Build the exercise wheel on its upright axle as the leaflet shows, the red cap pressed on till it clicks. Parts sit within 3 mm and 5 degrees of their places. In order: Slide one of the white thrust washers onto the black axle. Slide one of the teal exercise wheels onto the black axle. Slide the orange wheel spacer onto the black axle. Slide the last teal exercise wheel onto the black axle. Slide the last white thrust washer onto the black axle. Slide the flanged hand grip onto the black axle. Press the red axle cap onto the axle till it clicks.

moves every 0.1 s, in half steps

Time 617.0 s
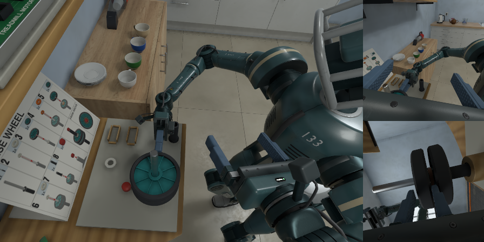C554 R492660337496500400498600500032e539653451 L533591309470522593594523525110e571643225

R493502552510498511500
R481506549517496518500
R467508541523496524500
R459510531526494526500
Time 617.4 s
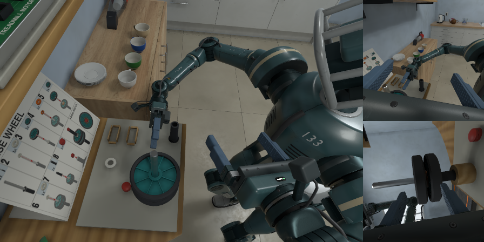C554 R487661347497514401484598514066e540647455 L533591309470522593594523525110e571643225

R460514522528494527500
R459514517528494527500
R459514512528496527500
R460516511528496527500
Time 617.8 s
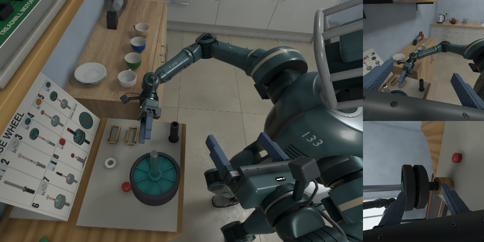C554 R479664350496533406464588532066e536642453 L533591309470522593594523525110e571643225

R461518509528496527500
R461518506528494527500
R460518503528494527500
R463520503528494527500
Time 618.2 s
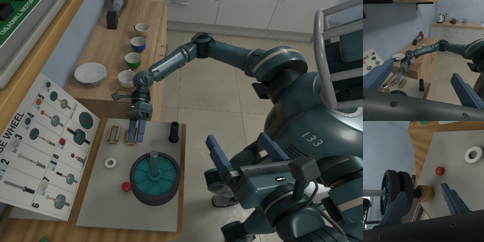C554 R471667351492548413449573545066e531639450 L533591309470522593594523525110e571643225

R463520503527496529500
R463522503527496529500
R462524500528496527500
R462524500528494527500
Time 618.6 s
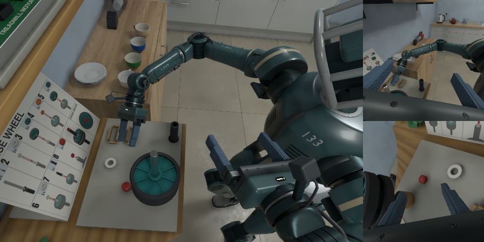C554 R462673352482564425433548557066e526637445 L533591309470522593594523525110e571643225

R463526498528494527500
R462528497528496527500
R463530496528496527500
R462534493526494526500
